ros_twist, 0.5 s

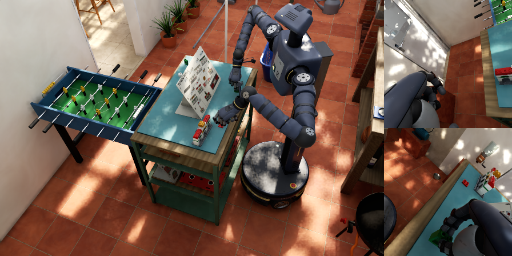R 286 -228 963, 0 0 -100, 40 92 0, 10, tips 15 34 124, 23 59 125, 7 59 125, -10 40 61, -21 40 55. L 476 300 1229, 0 0 -100, -100 0 0, 35, tips 15 -12 111, 15 -81 112, 6 -43 74, -10 -40 66, -21 -39 59. Base. Camera 701 1341 2437, -3 -65 -76, -99 13 -7

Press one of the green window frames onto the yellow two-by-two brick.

right_twist: {linear: {x: 0.175, y: 0.129, z: 0.125}, angular: {x: -0.01, y: 0.00, z: -0.97}}
right_gripper: {position: 0.000}
right_thumb: {thumb_x: -0.001, thumb_y: -0.008, thumb_z: 0.003}
right_index: {index_x: 0.002, index_y: 0.006, index_z: 0.003}
right_middle: {middle_x: -0.002, middle_y: 0.004, middle_z: 0.002}
right_ring: {ring_x: 0.000, ring_y: 0.000, ring_z: -0.005}
right_little: {little_x: -0.002, little_y: 0.001, little_z: -0.005}
left_twist: {linear: {x: 0.000, y: 0.000, z: 0.000}, angular: {x: 0.00, y: 0.00, z: 0.00}}
left_gripper: {position: 0.036}
left_thumb: {thumb_x: 0.000, thumb_y: 0.000, thumb_z: 0.000}
left_index: {index_x: 0.000, index_y: 0.000, index_z: 0.000}
left_middle: {middle_x: 0.000, middle_y: 0.000, middle_z: 0.000}
left_ring: {ring_x: 0.000, ring_y: 0.000, ring_z: 0.000}
left_little: {little_x: 0.000, little_y: 0.000, little_z: 0.000}
cmd_vel: {linear: {x: 0.000, y: 0.000}, angular: {z: 0.000}}
